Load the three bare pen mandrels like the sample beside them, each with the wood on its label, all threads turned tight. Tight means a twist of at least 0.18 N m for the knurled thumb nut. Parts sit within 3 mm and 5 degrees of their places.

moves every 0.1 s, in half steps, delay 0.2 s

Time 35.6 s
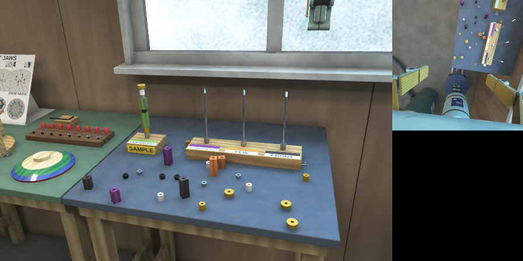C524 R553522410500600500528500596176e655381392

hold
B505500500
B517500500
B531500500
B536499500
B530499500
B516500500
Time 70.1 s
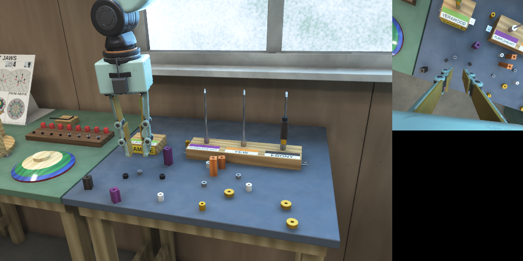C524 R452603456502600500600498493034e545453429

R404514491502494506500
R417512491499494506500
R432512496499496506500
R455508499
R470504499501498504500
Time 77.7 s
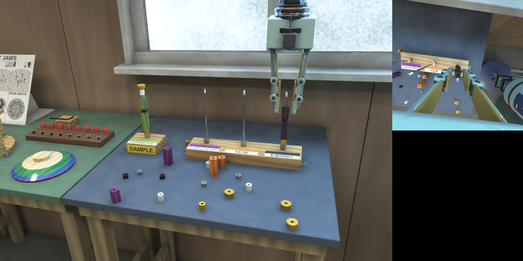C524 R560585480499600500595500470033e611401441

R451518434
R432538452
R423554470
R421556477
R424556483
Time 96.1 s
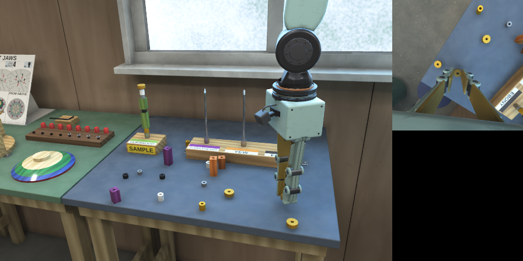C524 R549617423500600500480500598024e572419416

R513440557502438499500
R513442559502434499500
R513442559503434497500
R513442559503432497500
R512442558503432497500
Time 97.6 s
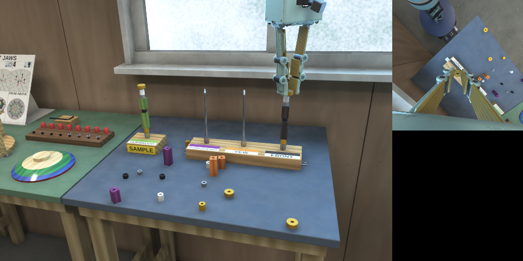C524 R559567471499600499411499455024e621392428

R505510532
R504510517503498500500
R501504507
hold
hold
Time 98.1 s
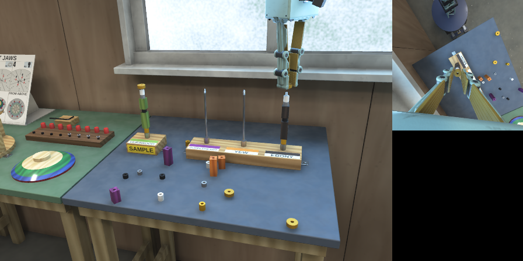C524 R561567481500600499419499441024e622393433

hold
R500504500
R500508500
R500510500
R500510500
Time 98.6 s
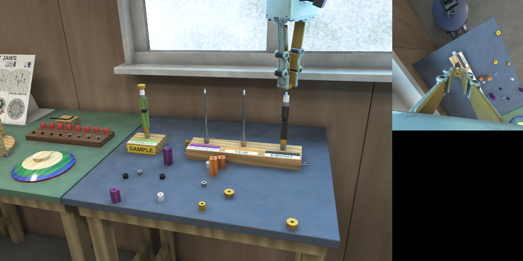C524 R561567481500600500419500441024e622393433

R500510500
R500508500
R500508500
R500510500
R500512500
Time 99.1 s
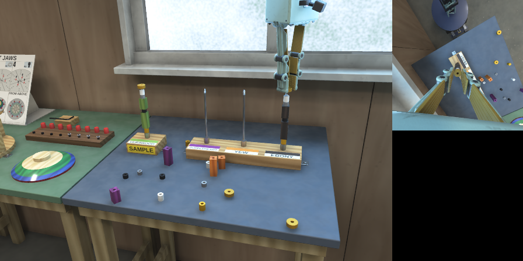C524 R561569480500600500419500441024e621394434

R502510499
R500500500
R503500500
hold
hold
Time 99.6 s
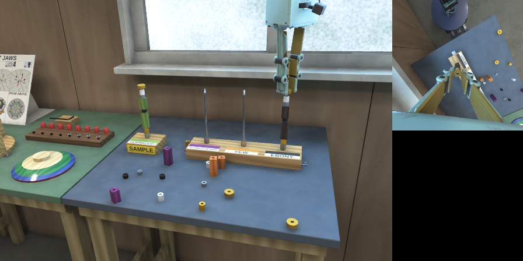C524 R560571480500600500419500441024e620394435

hold
hold
R503500500502534499500
R503500500502568499500
R503500500499578498500
R503502500497578500500
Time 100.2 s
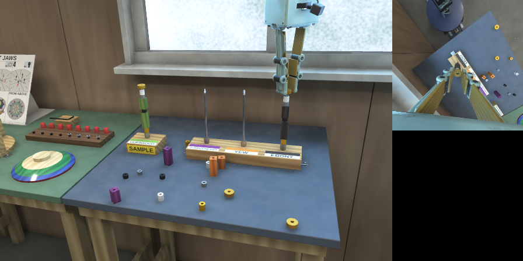C524 R560571480499600501410500456024e620394435

R503502500500578500500
R503502500502580499500
R503502500500578500500
R503502500497578500500
R503502500499580498500
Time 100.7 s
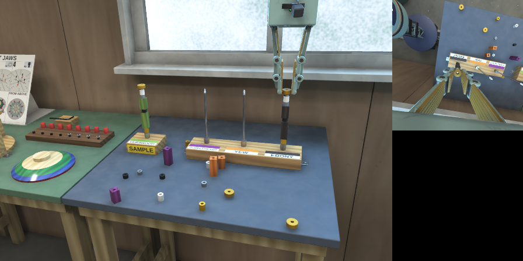C524 R560571480500600501405499530024e620394435

R503502500500578497500
R503502500502578499500
R503502500500580500500
R503502500500580500500
R503502500500578500500
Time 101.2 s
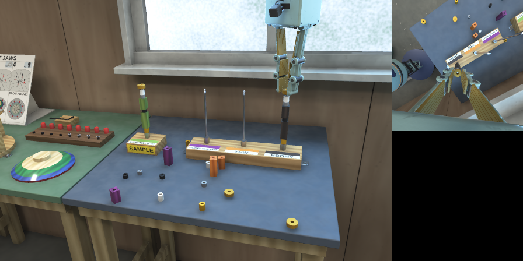C524 R561571480500600500451500587024e620394435

R503502500500578500500
R503502500499580498500
R503502500499580498500
R503502500500580500500
R503502500500578500500
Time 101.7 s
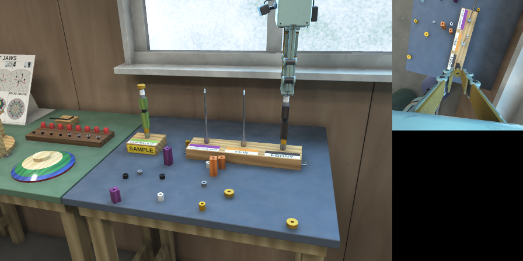C524 R561571480500600500525500597024e620394435

R503502500500578500500
R503502500499578498500
R503502500499580498500
R501502502499580498500
R503502500500578500500
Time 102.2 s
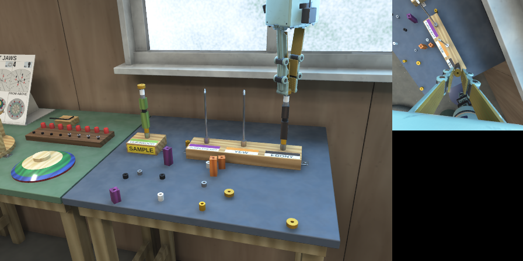C524 R561571480500600500585500553024e620394435

R503502500500578500500
R503502500500580500500
R503502500500580500500
R503502500500578500500
R503502500499578498500
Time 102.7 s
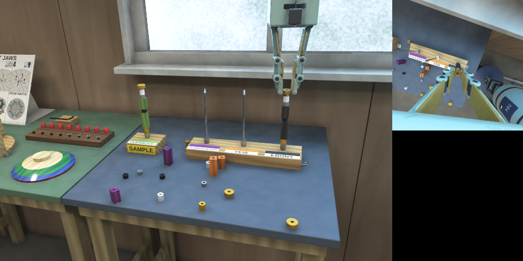C524 R560571480500600500598501480024e620394435

R503502500500580500500
R503502500500580500500
R503502500500578500500
R504502502499580498500
R504502502500580500500
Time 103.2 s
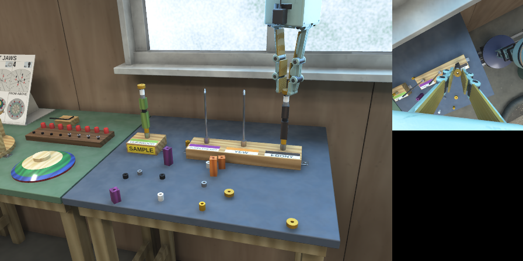C524 R560571480500600500558501418024e619395435

R503500500500578500500
R503500500500580500500
R503500500499580498500
R503502500499566498510
R503502500499534498509
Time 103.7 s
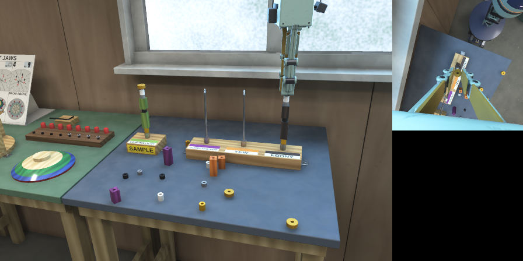C524 R560571480499600500485500401024e620394435

R503502500500510500500
hold
R500498500
hold
R500500500500486500500
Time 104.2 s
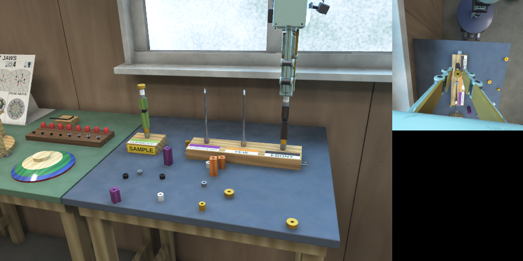C524 R561571480500600500462500407034e619395435

R500500500500454500500
R500500500500430500500
R500500500500422500500
R500500500500420500500
R500500500500420500500
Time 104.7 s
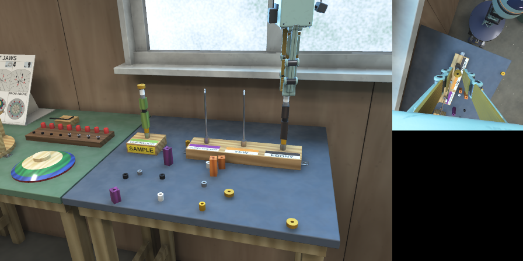C524 R561571480500600500500500400034e620395435

R500498500500422500500
R500498500500422500500
R500500500500420500500
R500500500500420500500
R500500500500422500500
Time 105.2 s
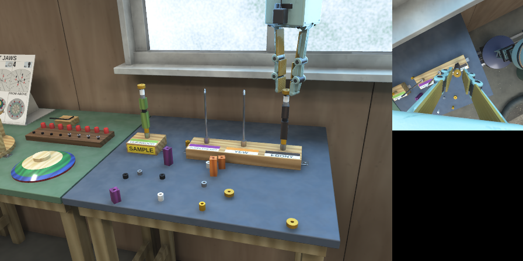C524 R561571480500600500570500429034e620395435

R500500500500422500500
R500500500500420500500
R500500500500420500500
R500500500500420500500
R500500500500422500500
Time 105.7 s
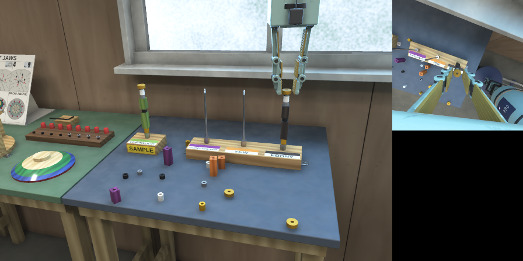C524 R561571480500600500600500499034e620395435

R500500500500422500500
R500500500500420500500
R500500500500420500500
R500500500500422500500
R500500500501422502500
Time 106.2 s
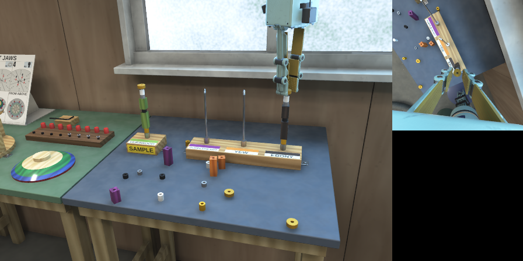C524 R561571480500600500572500569034e619395435

R500500500500422500500
R500500500500420500500
R500500500500420500500
R500500500500422500500
R500500500500422500500
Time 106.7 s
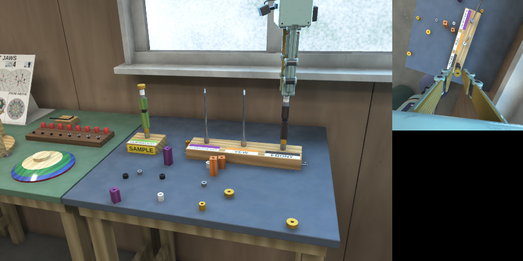C524 R561571480500600500503500600034e620395435

R500500500500420500500
R500500500500420500500
R500500500500420500500
R500500500500422500500
R500500500501422502500
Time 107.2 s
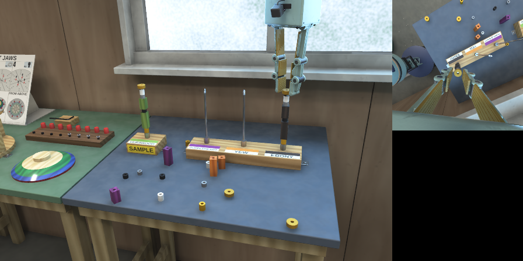C524 R561571480500600500432500574034e619395435

R500500500501422502500
R500500500500420500500
R500500500500420500500
R500500500500420500500
R500500500500422500500
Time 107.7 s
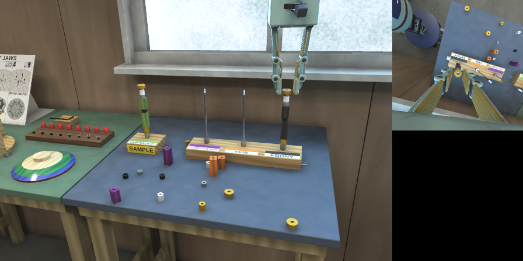C524 R561571480500600500400500506034e620394435

R500500500500424500500
R500500500500444500500
R500500500500468500486
R500500500500486500500
R500500500500496500500
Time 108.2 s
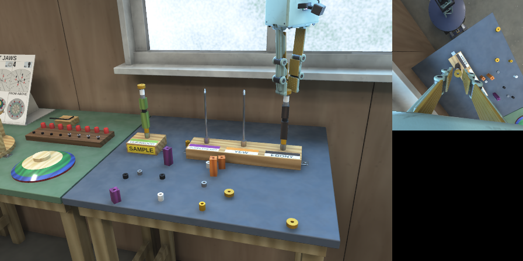C524 R561571480500600500417500444034e620395435

hold
hold
R501500502
R501500502500500500492
hold
hold
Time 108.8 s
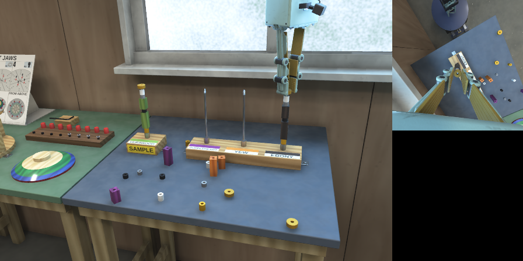C524 R561571480500600500419500441025e620395435

R501500502500534500500
R501500502500568500500
R501500502500580500500
R501500502500580500500
R503500503500578500500
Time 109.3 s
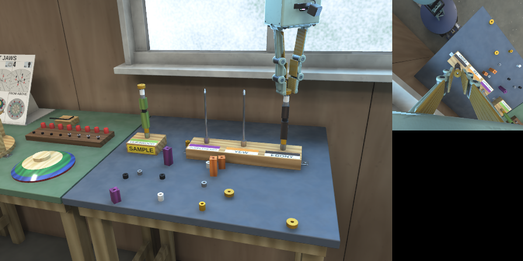C524 R561571480500600500405500470024e620395435

R503500503500580500500
R503500503500580500500
R504500502500580500500
R504500502502580499500
R504500502502580499500
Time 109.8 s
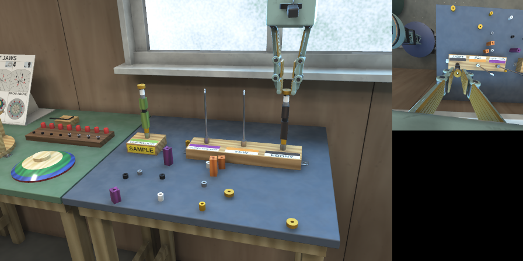C524 R560571480499600500410500544024e620395435

R504500502500578500500
R504500502500578500500
R504500502499580498500
R504500502500580497500
R504500502499580498500
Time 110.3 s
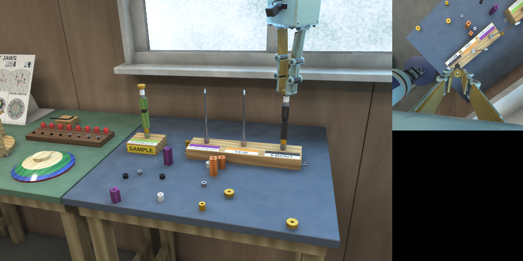C524 R560571480499600500465500594024e620394435

R504500502500580500500
R504500502500580500500
R503500500499580498500
R503500500499578498500
R503500500499578498500
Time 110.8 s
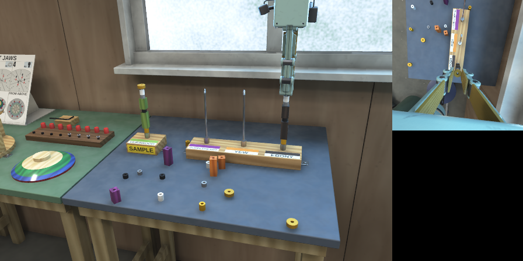C524 R560571480499600500540500592024e620394435

R504500499500580500500
R503500500500580500500
R503500500499580498500
R503500500499580498500
R503500500500578500500
